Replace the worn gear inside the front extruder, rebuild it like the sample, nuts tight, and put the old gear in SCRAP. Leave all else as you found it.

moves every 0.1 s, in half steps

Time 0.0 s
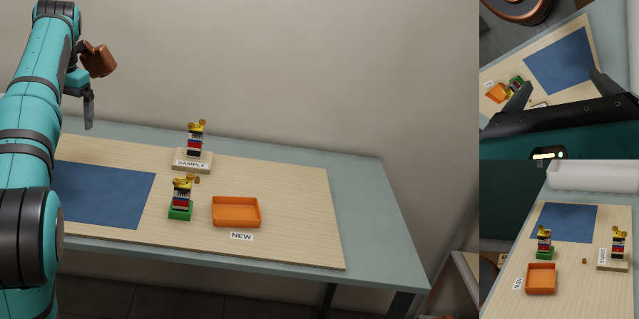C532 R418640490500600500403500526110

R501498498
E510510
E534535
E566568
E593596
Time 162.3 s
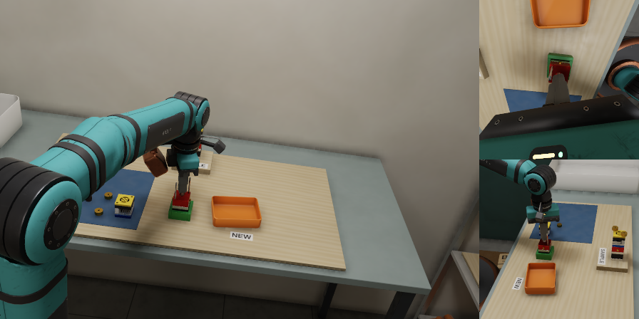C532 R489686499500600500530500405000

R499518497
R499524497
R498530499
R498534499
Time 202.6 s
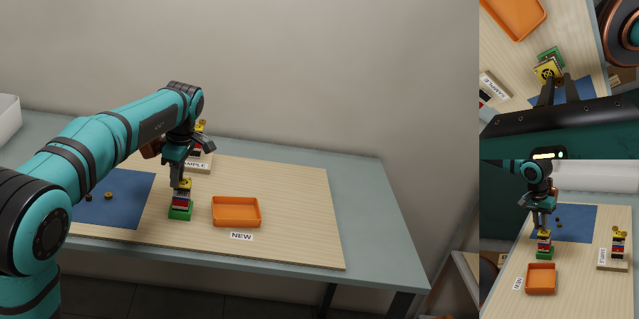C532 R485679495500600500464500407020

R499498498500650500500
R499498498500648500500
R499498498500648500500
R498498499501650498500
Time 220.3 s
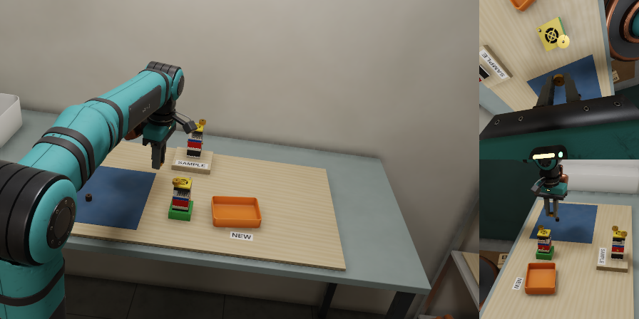C532 R473671503499600500486500401020

R580480493500380498500
R578486492500382498500
R577494493500386500500
R567510493500402500500
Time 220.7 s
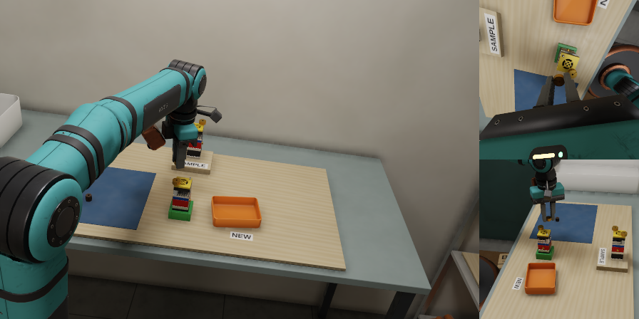C532 R486669502499600500550500413020

R553520496501420498500
R534526496500450497500
R517524497500472497500
R506516498
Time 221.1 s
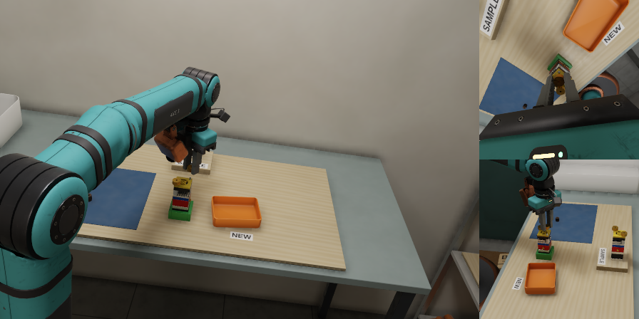C532 R493672502500600500577500436020

hold
hold
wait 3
R498502497
R496504498
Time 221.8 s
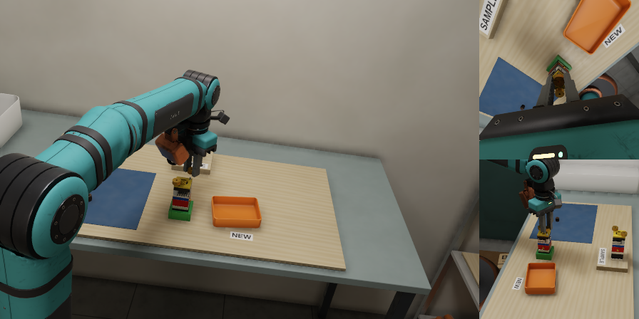C532 R493674502500600500578500438020

R496510498
R496512498
R499514498
R499514498
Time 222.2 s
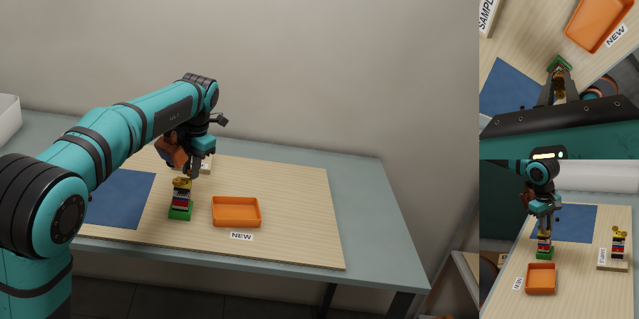C532 R493676502500600500578500438020

R500512497
R500510497
hold
R499502498
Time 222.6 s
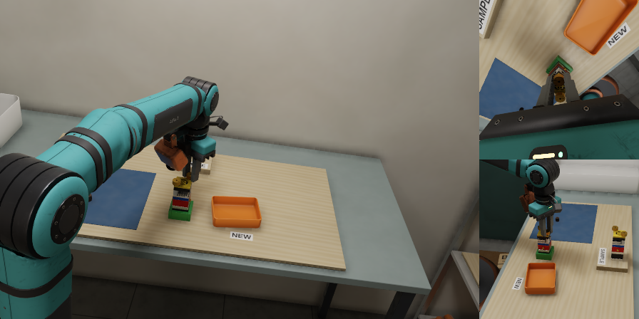C532 R493678502500600500578500438020

hold
hold
R499502498500516500500
R499502498500538500500
R499502498500576500500
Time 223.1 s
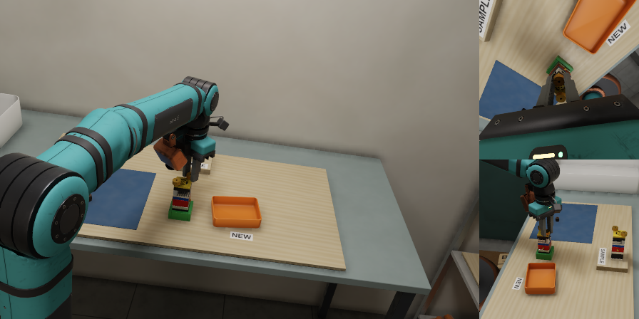C532 R493678502500600500574500432020

R500502497500610500500
R500500497500636500500
R499500497500648500500
R499500497500650500500
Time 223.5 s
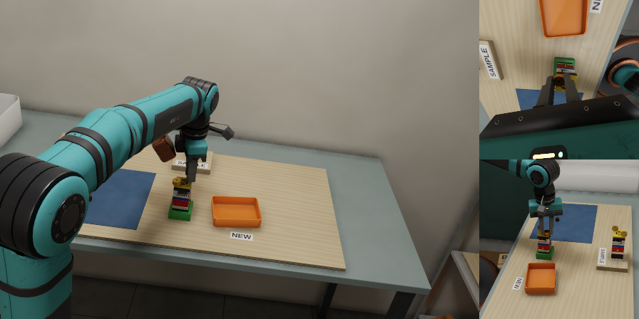C532 R493678502500600500516500401020

R498500498500650500500
R500500498500650500500
R499500496500650500500
R498500496500652500500
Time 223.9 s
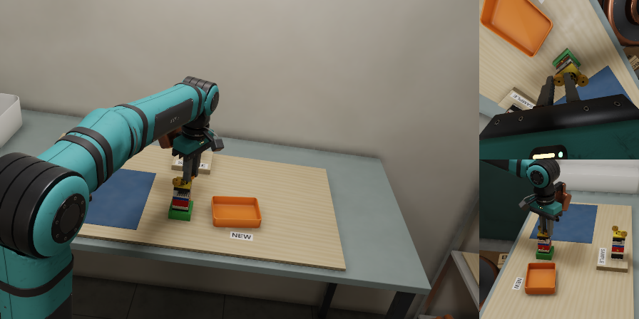C532 R493678502500600500438500422020

R499500496500652500500
R500500497500652500500
R499500497500650500500
R499500498500650500500
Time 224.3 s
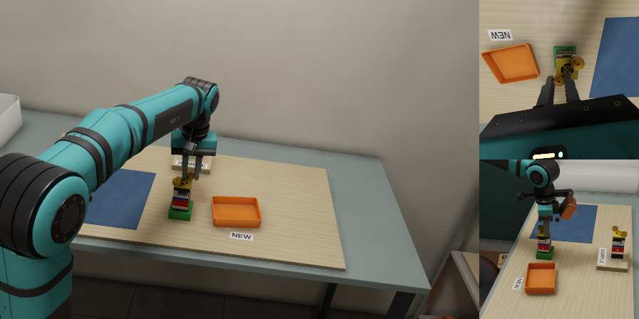C532 R493678502500600500400500494020

R498500498500650500500
R497500496500650500500
R499500496500650500500
R498500497500650500500
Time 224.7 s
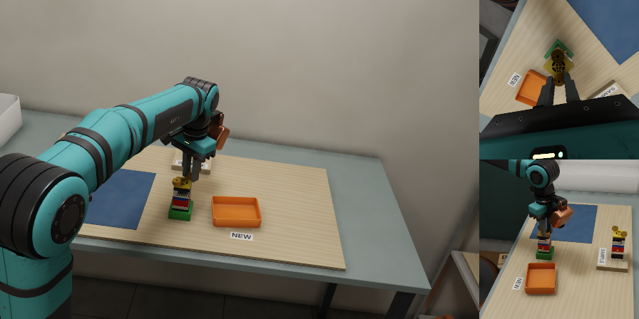C532 R493678502500600500428500570020

R499500499499652501500
R499500497499652502500
R499500497499652502500
R498500498500650500500
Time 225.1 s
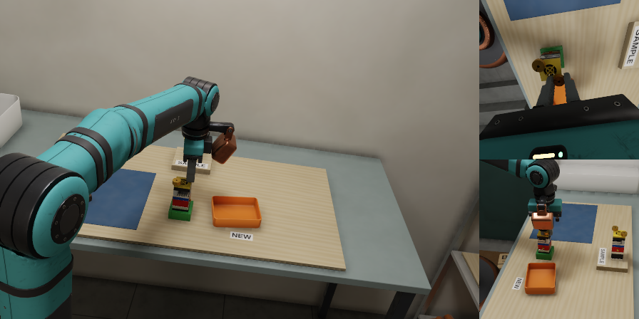C532 R493678502500600500504500600020

R498500498498650500500
R498500499498650500500
R499500498498650501500
R498500497500650500500
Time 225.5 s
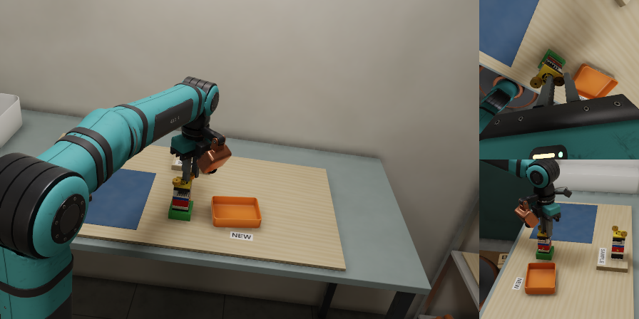C532 R493678502500600500577500564020

R498500499500644500500
R499500497500604500500
R499500498499560502500
hold
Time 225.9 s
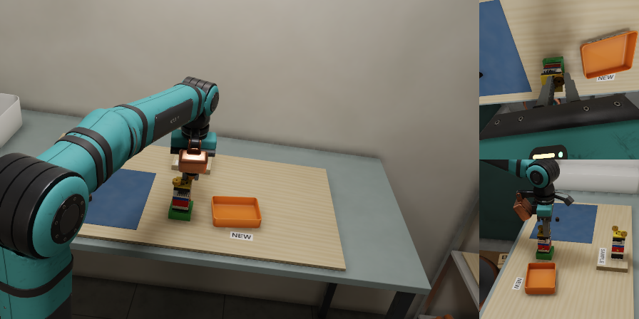C532 R493678502500600500600500505020

hold
hold
hold
R498500498500500500510
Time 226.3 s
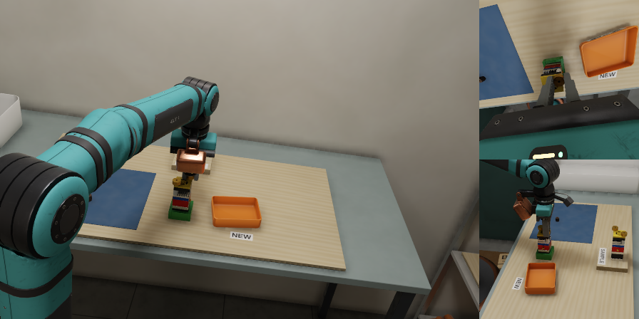C532 R493678502500600500600500502020

hold
hold
hold
R500498498500474500500
R500498498500430500500
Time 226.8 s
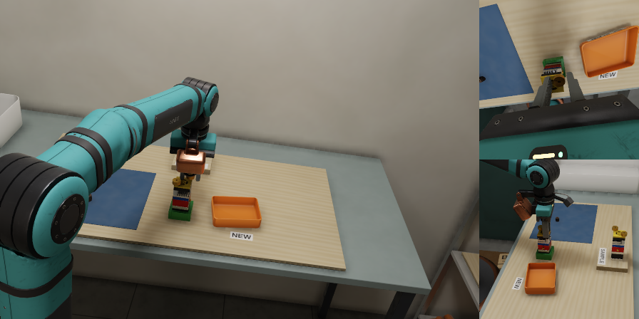C532 R493678502500600500600500502030

R500498498500386500500
R498496498500362500500
R499496497500354500500
R498498499500352500500
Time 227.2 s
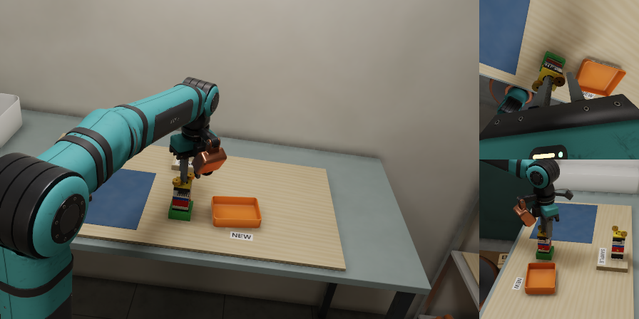C532 R493678502500600500582500558030

R498498499500350500500
R499498498500350500500
R499498498502350499500
R500498498502350500500
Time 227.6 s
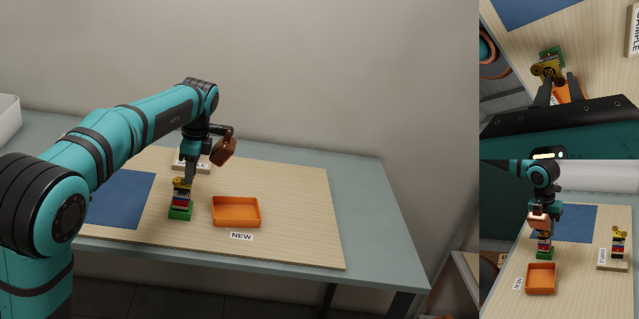C532 R493678502500600499502501600030

R500498498502350500500
R500498498500352500500
R499498497500352500500
R500498497500352500500
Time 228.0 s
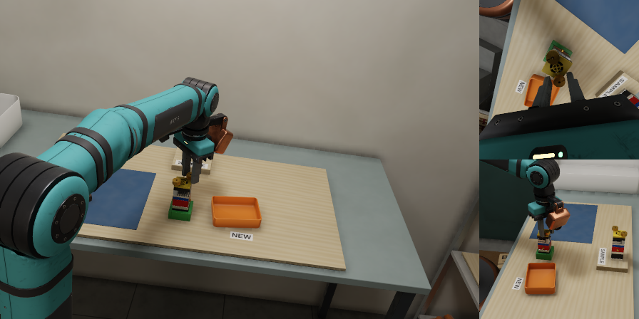C532 R493678502500600500427500568030

R499496499500350500500
R499496498501350502500
R499496498501350502500
R500498498500350500500
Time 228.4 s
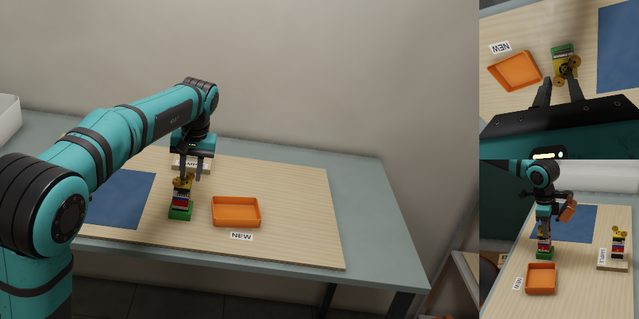C532 R493678502500600500400500502030

R500498498500350500500
R498498499500350500500
R498498499500352500500
R498498499502352501500
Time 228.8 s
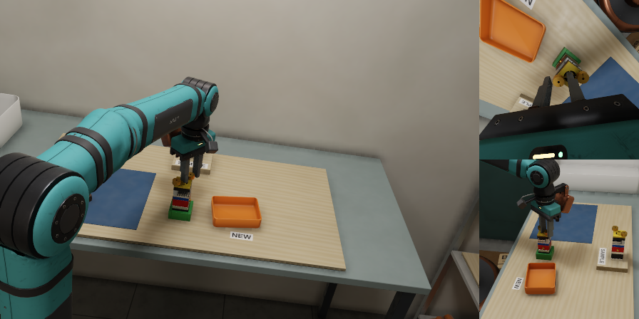C532 R493678502500600500432500427030

R500498497501352502500
R501498497500350500500
R500498498500350500500
R500498498500350500500
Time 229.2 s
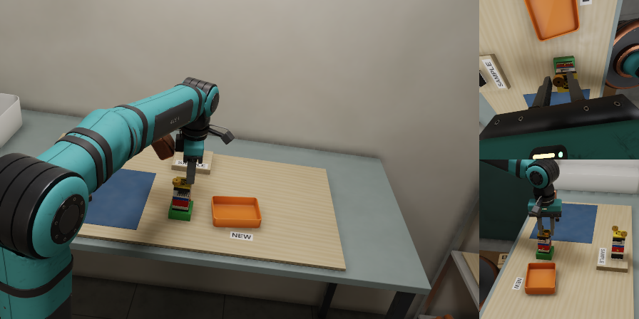C532 R493678502500600500519500402030

R498498498500368500500
R501498498500396500500
R498498499500432500500
hold
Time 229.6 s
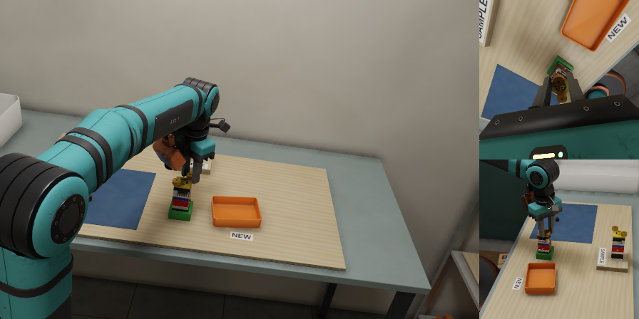C532 R493678502500600500574500433030

R499498499500486500500
hold
R499498498500500500470
hold
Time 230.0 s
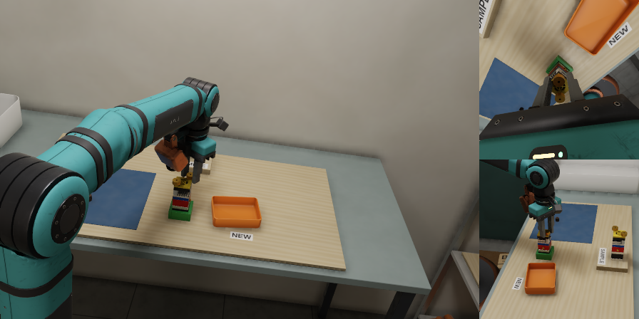C532 R493678502499600500578500438021

hold
hold
R499498498500508500500
R499498498500524500500
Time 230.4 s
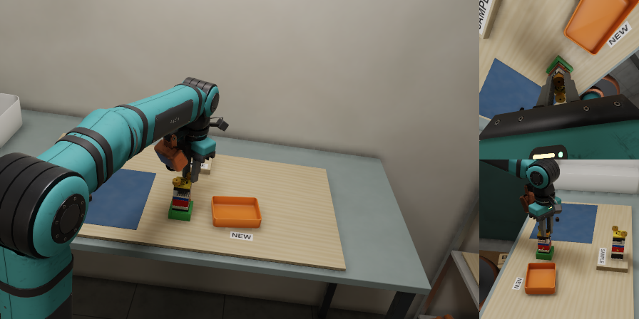C532 R493678502500600500577500436020

R499498498500556500500
R499498498500594500500
R500498497500624500500
R500498497500642500500
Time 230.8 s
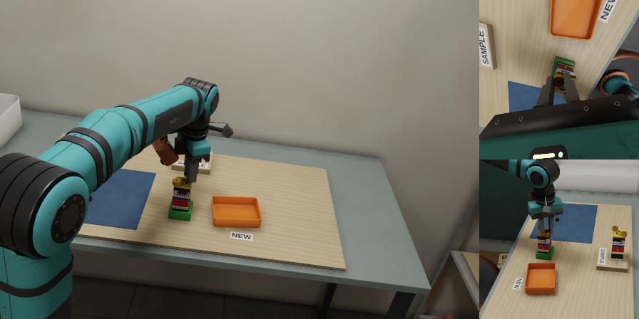C532 R493678502500600500536500407020

R501498498500648500500
R501498498500648500500
R500498498500648500500
R499498496500650500500
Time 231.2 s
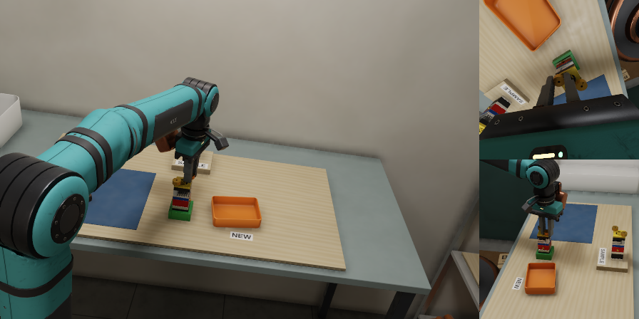C532 R493678502500600500465500406020

R499498496498650501500
R500498496498650501500
R500498497499650501500
R499498497500650500500
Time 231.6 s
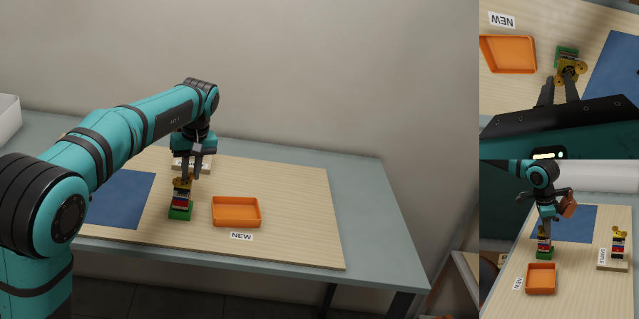C532 R493678502500600500403500474020

R500498496498650499500
R499498496498648500500
R498498496498648500500
R499498496500648500500
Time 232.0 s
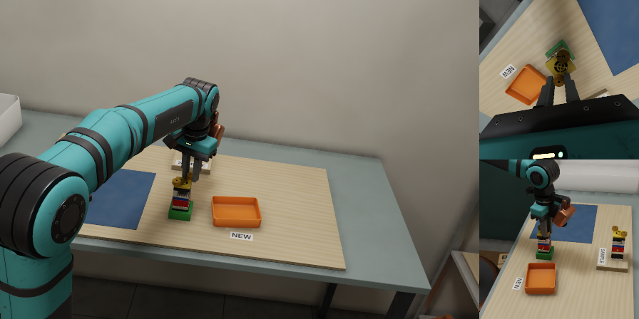C532 R493678502500600500416500554020

R498498496500650500500
R498498497500650500500
R498498499497650500500
R499498497497650501500
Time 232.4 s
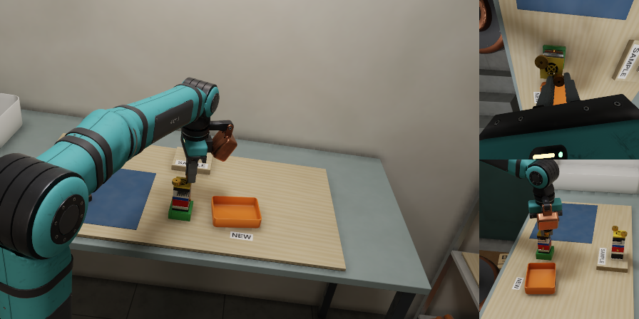C532 R493678502500600500484499599020

R499498498498650499500
R498498498500650500500
R497498496500650500500
R499498498498648501500
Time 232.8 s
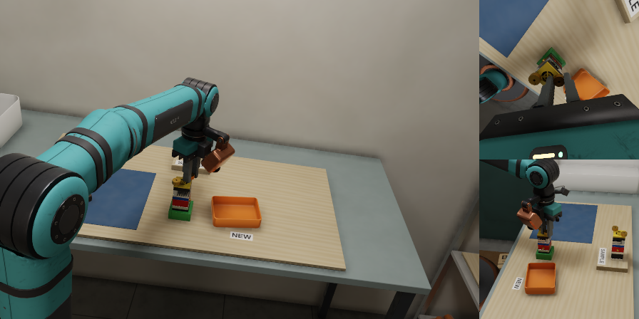C532 R493678502500600500554500584020

R499498498498648501500
R499498499499648501500
R498496499500626500500
R499496497500580500500
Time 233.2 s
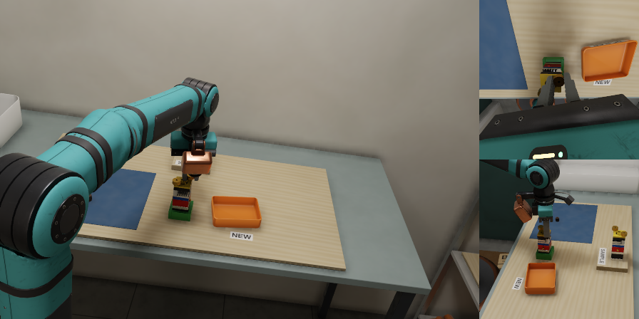C532 R493678502500600500599500512020

R498496498500538500500
hold
hold
hold
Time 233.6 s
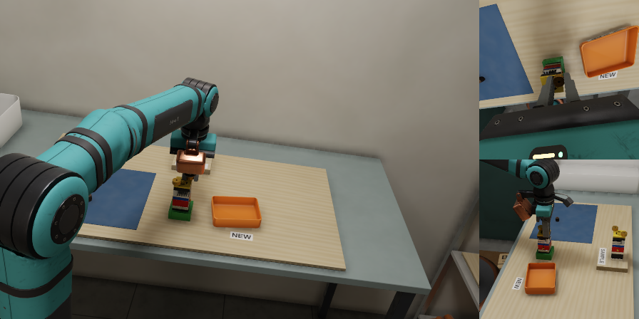C532 R493678502500600500600500502020

R498496498500500500510
hold
hold
hold
R500498498500492500500
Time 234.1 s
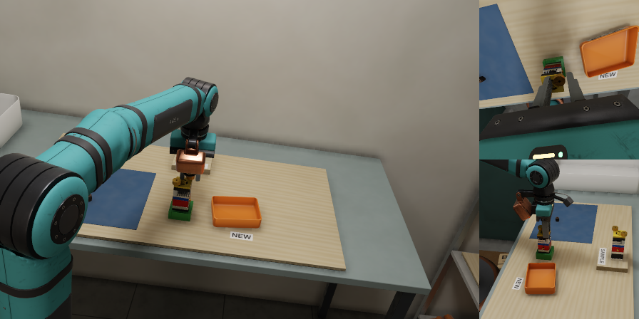C532 R493678502500600500600500502030

R500498498500454500500
R500498498500408500500
R500498498500372500500
R498498500500356500500
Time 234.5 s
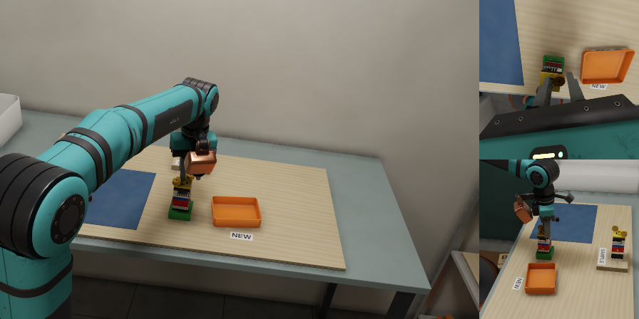C532 R493678502500600500592500540030

R498498499500352500500
R498498499500350500500
R500498497500350500500
R499498498500350500500
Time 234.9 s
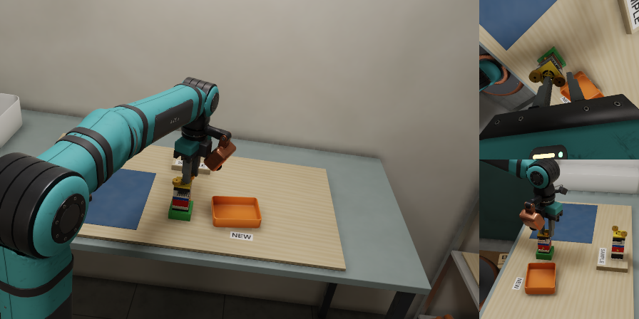C532 R493678502500600500532500595030

R499498498502350499500
R500498498502350500500
R500498498502350500500
R499498497500352500500
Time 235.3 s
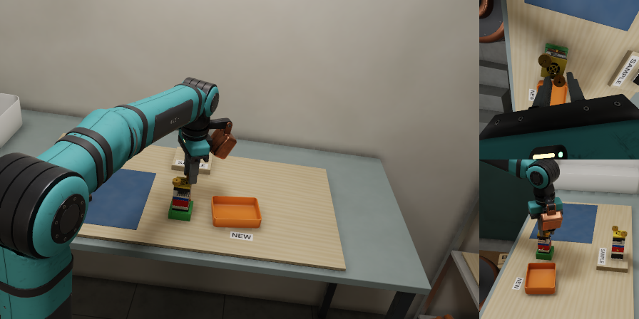C532 R493678502500600500451500587030

R498498499500352500500
R498498499500352500500
R499496498500350500500
R499496498500350500500
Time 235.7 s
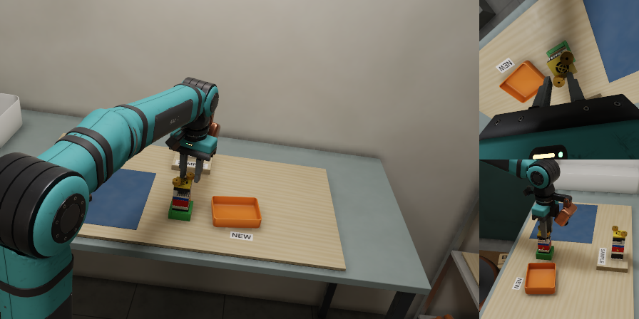C532 R493678502500600500406500533030

R500496498502350500500
R500498498502350502500
R500498498502350500500
R501498498500352500500
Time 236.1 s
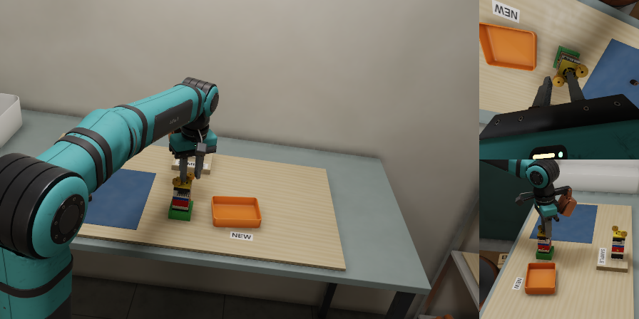C532 R493678502500600500418500443030

R500498497500352500500
R499498499500352500500
R499498498500350500500
R499498498500350500500
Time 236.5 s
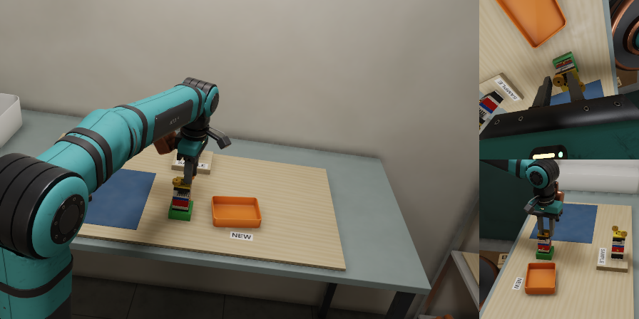C532 R493678502500600500487500401030

R500498498500350500500
R500498498500356500500
R498498499500380500500
R498498499500412500500
